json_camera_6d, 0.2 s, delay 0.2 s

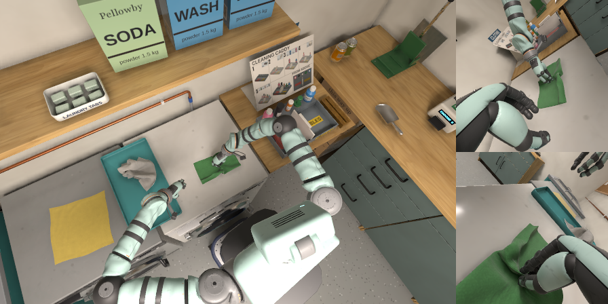R -50 70 1293, -6 40 91, -86 44 -25, 0, tips 12 29 105, 18 41 105, 4 42 106. L -212 173 1082, 0 32 95, -49 83 -28, 30, tips 13 -18 104, 18 -60 105, 3 -61 105. Base. Camera 1234, 4 -39 -92
{"right": {"position": [-0.050, 0.070, 1.293], "rotation": [0.504, 0.804, -0.316, -0.861, 0.440, -0.253], "gripper": 0.000, "thumb": [0.012, 0.029, 0.105], "index": [0.018, 0.041, 0.105], "middle": [0.004, 0.042, 0.106]}, "left": {"position": [-0.212, 0.173, 1.082], "rotation": [0.874, 0.462, -0.150, -0.486, 0.829, -0.279], "gripper": 0.030, "thumb": [0.013, -0.018, 0.104], "index": [0.018, -0.060, 0.105], "middle": [0.003, -0.061, 0.105]}, "base": [0.000, 0.000, 0.000]}

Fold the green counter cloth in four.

{"right": {"position": [-0.048, 0.066, 1.284], "rotation": [0.504, 0.803, -0.318, -0.861, 0.441, -0.253], "gripper": 0.000, "thumb": [0.013, 0.042, 0.101], "index": [0.017, 0.033, 0.102], "middle": [0.004, 0.038, 0.104]}, "left": {"position": [-0.212, 0.172, 1.082], "rotation": [0.874, 0.462, -0.151, -0.486, 0.828, -0.279], "gripper": 0.030, "thumb": [0.012, -0.018, 0.105], "index": [0.017, -0.061, 0.105], "middle": [0.003, -0.060, 0.106]}, "base": [0.000, 0.000, 0.000]}
